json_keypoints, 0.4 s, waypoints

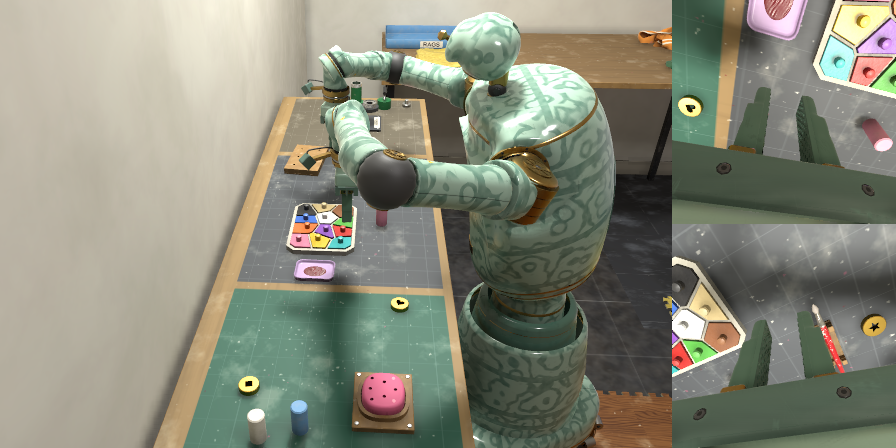R 508 -229 147, 2 0 -100, -23 -97 0, 25. L 459 119 148, 0 0 -100, 3 -100 0, 25. Camera 402 1235 847, 6 -84 -55, -100 -7 -1
{"right": {"points": [506.1, -228.9, 266.8, 513.2, -207.4, 146.9, 502.9, -250.8, 146.8]}, "left": {"points": [458.5, 119.1, 267.8, 459.6, 97.1, 147.8, 458.3, 141.6, 147.9]}}

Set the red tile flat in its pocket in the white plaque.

{"done": true}
